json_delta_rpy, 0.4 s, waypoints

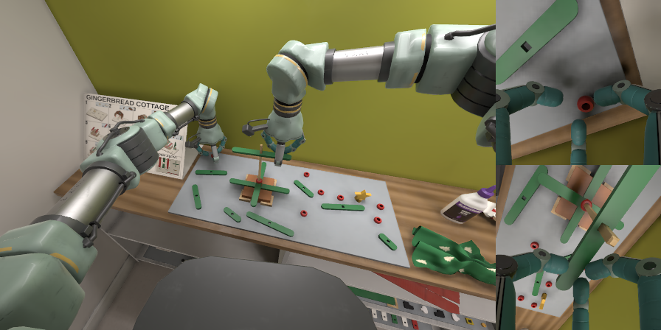R 518 -36 182, 7 -2 -100, 99 -13 8, 18, tips 0 -20 132, 12 10 130, -11 10 130. L 658 201 23, 0 0 -100, 7 100 0, 37, tips 0 27 133, 23 -13 132, -23 -13 132. Base. Camera 107 9 567, 69 7 -72, 11 -99 0

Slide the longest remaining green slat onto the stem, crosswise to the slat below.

{"right": {"position": {"x": -0.1, "y": 0.0, "z": -97.0}, "rotation": {"roll": 0.1, "pitch": 0.0, "yaw": 0.0}, "grip": 0.02, "thumb": {"thumb_x": 0.0, "thumb_y": 6.2, "thumb_z": -3.2}, "index": {"index_x": -1.9, "index_y": -4.6, "index_z": -2.3}, "middle": {"middle_x": 1.9, "middle_y": -4.4, "middle_z": -2.2}}, "left": {"position": {"x": 0.1, "y": -0.7, "z": -11.8}, "grip": 0.27, "thumb": {"thumb_x": 0.0, "thumb_y": 0.4, "thumb_z": 0.0}, "index": {"index_x": 0.2, "index_y": 0.0, "index_z": 0.0}, "middle": {"middle_x": -0.1, "middle_y": 0.0, "middle_z": -0.1}}}
